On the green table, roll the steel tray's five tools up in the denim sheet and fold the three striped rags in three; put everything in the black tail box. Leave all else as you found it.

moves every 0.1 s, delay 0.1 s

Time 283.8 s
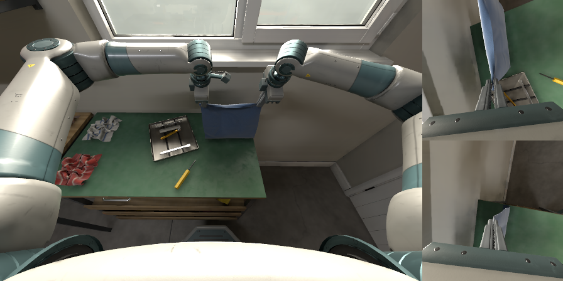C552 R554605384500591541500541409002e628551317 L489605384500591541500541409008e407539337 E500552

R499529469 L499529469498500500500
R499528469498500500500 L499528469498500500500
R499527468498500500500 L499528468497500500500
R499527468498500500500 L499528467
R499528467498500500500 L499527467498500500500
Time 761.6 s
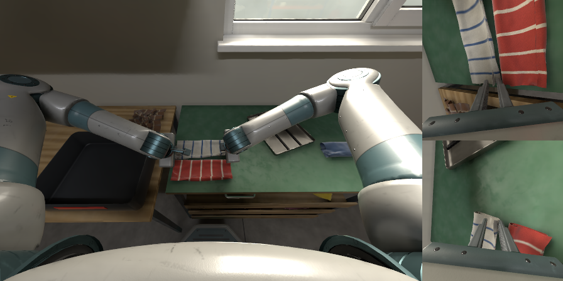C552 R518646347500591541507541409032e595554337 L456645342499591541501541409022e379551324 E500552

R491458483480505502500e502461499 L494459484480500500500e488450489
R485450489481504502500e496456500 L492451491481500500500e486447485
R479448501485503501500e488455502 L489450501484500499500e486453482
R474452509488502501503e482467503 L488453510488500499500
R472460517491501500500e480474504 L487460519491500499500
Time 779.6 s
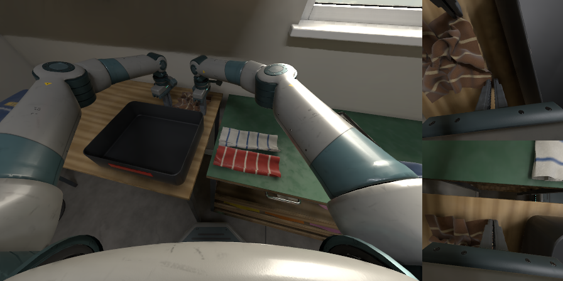C552 R487636406501600502470502405003e543554342 L438636412500600500459500409008e402551336 E500552

L503496503501500500518
L503498504
L503498503501500501500
L502499502
hold
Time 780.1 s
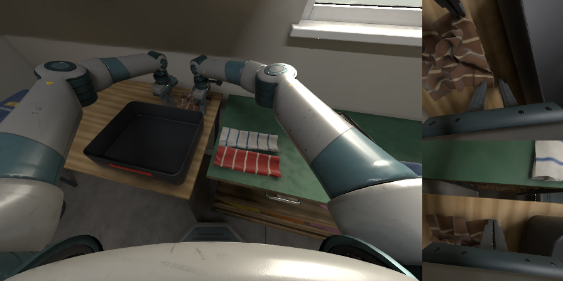C552 R487637406501600502470502405003e543554342 L438635414499600501459501409035e404551337 E500552

hold
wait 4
L502500500
hold
hold
L501499499
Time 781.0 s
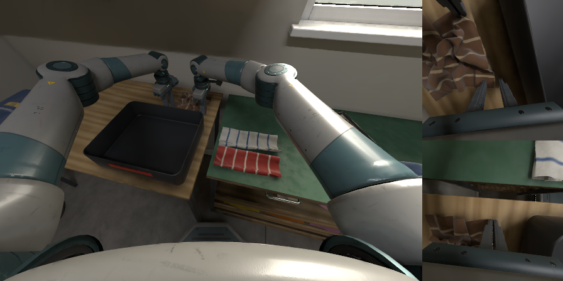C552 R487637406501600502470502405003e543554342 L439636414499600502459501409035e404551337 E500552

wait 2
L501495500501504500500
L501492501501508499500
L502492503500511499500
L502495504500512499500
L503499504500512499500
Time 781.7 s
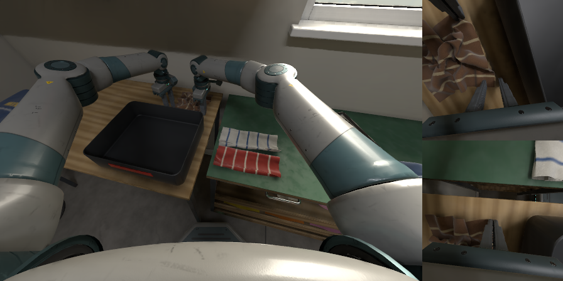C552 R487637406501600502470502405003e543554342 L439634415500600502452502413035e405550337 E500552

L502501504500512499500
hold
L501500501500505500500
hold
hold
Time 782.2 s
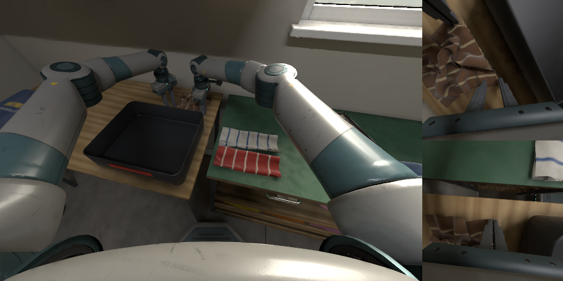C552 R487637406501600502470502405003e543554342 L439634416501600502441502419035e406551337 E500552

hold
L501501499
L501503499
L501504499
L501504499500499500500
hold
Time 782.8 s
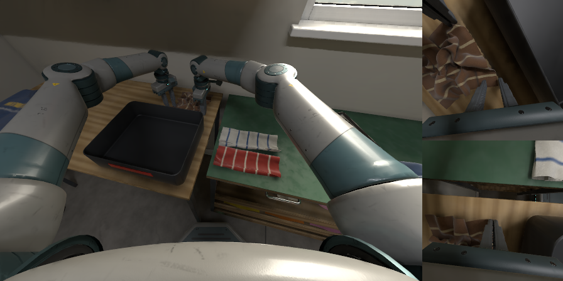C552 R487637406501600502470502405003e543554342 L439635416501600502441502420035e406552337 E500552

hold
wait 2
L501500499
L501502499
L501504499
L501505499
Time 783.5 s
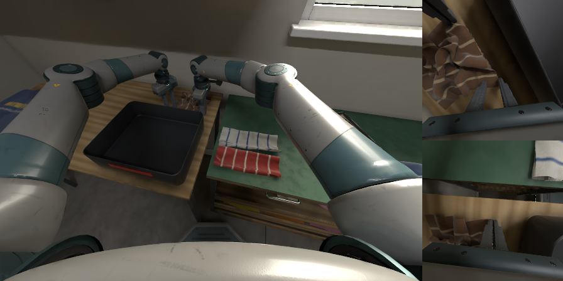C552 R487637406501600502470502405003e543554342 L439636416501600502441502419035e406553337 E500552

L501505499499500500496
hold
L501504499499500500497
L501504500
L501504499500500501496
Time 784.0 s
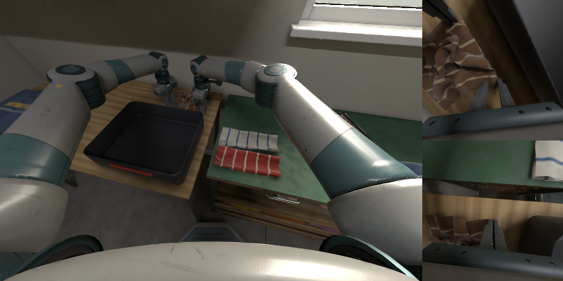C552 R487637406501600502470502405003e543555342 L440637417502600502441502419028e407553338 E500552

hold
L500504499500500500496
L501504500
L501504499499500500496
hold
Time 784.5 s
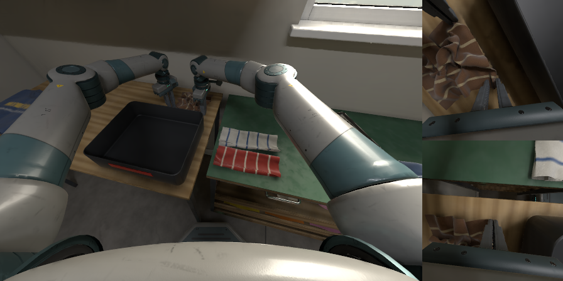C552 R487637406501600502470502405003e543555342 L440637417502600502441503419019e407554338 E500552

L501504499500500500497
hold
L500504499500500500494
L500504499499500500494
hold
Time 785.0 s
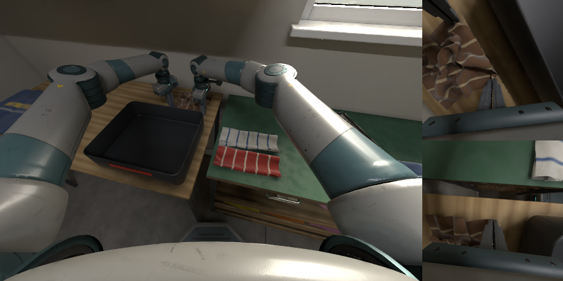C552 R487637406501600502470502405003e543555342 L440636418502600503441503419004e407554338 E500552

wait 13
L500505499
hold
hold
L500504498
hold
hold
hold
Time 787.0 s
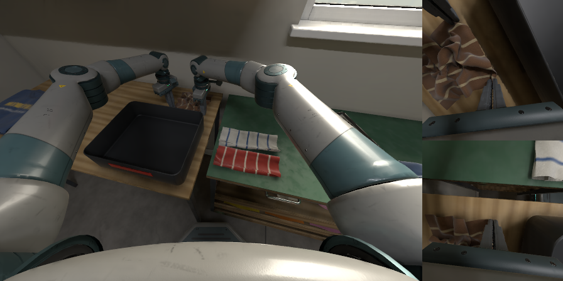C552 R487637406501600502470502405003e543555342 L440636418502600502441503419004e408554338 E500552

hold
hold
hold
L500505498
hold
L500504498
hold
hold
L500505498
hold
hold
L500504498
hold
hold
L500505498
hold
hold
L500504498
hold
hold
hold
L500505498
hold
hold
L500504498
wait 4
R502501499501499500500 L500502499500499501500
R502498499 L499499499501498501500
R502493499501498500500 L498495499501496501500
R502489499502498500500 L497491499501494500500
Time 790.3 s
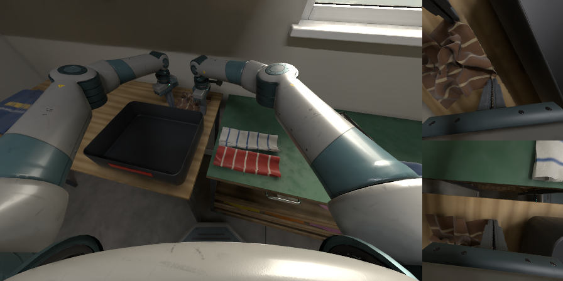C552 R487636406501600503471503404003e544554342 L440636418501600503443503418003e407553337 E500552

R502486499502498500500 L497487499502493500500
R503486498502498500500 L498486498502494500500
R503489498 L499489498501495500495
R502493498 L499492499501496500500
R501496499500499500500
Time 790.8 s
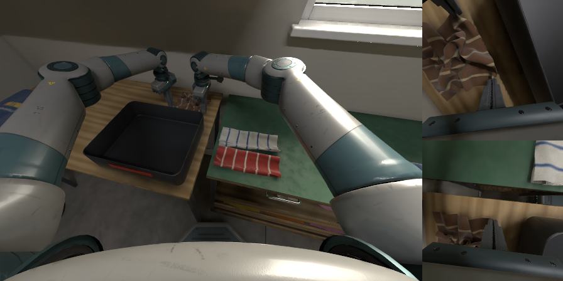C552 R488632406501600505473505404003e547551342 L439632418501600505449504414002e405551337 E500552

hold
hold
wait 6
R502499498
hold
hold
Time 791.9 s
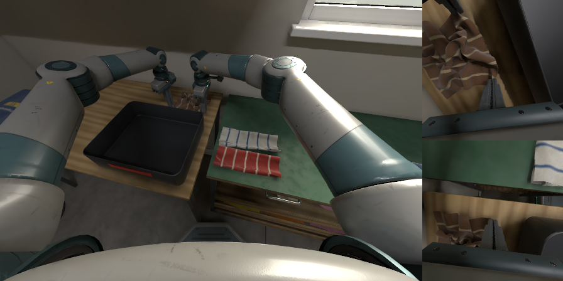C552 R488631406501600505474505404003e547550342 L439632418501600505451505413002e404550336 E500552

hold
hold
R504491500502499500500 L500491501502496499500
R506483502505498499500 L500482503504492498500
R510472504508498498500 L499471506507487497500
R512464506510497498500 L500463507509484496500
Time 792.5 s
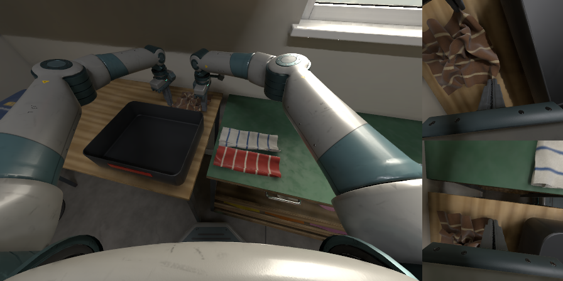C552 R489627406502600509475510404003e550547342 L438628419502600509457509410002e402548335 E500552

R513459507510496498500 L499458508510482495500e482478491
R513457507511496498500 L500456507511482494500
R512457507512496497500 L500455505512485495500
R512456506513497497500 L502455503513489495500
R511455506514497497500 L502455501514492496500
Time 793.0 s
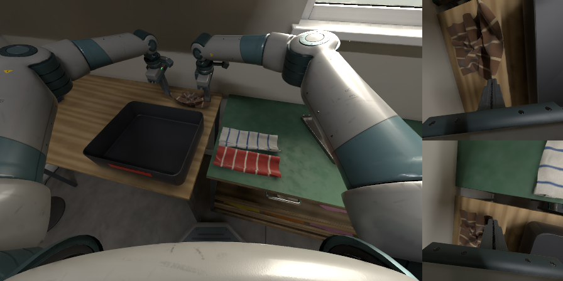C552 R493612410504597524481524405003e557537342 L438612422505597523478524405002e394540332 E500552

R511455505514498497500 L503454501515495496500e478480486
R510455505515498497500 L504454500515497497500e480480486
R511456504515498497500 L505455499515498497500e482480486
R510459504514498498500 L505458499513498497500e485485488
R508463503512498498500 L506463498512498498500
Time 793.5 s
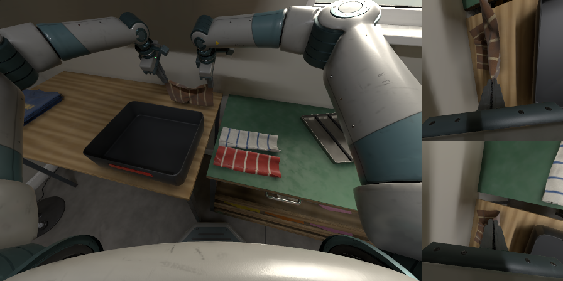C552 R498593413507589545486546412003e566522339 L439593423507589545486546412002e383530324 E500552

R506470502509498498500 L505471499509498498500
R504477501507499499500 L505478499508499499500
R503486500504499499500 L503486499
hold
hold
